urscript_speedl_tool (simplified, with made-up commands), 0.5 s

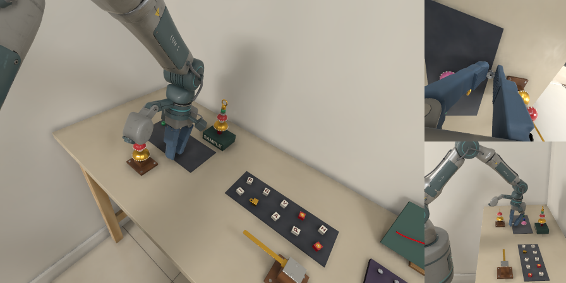R -74 475 465, -12 98 -14, -63 -19 -76, 15. Camera 503, 7 66 74, 99 -10 0

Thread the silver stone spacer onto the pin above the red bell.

speedl(in_tool([-0.036, 0.088, -0.163, -0.01, -0.01, 0.00]), a=5)
rq_move(230)
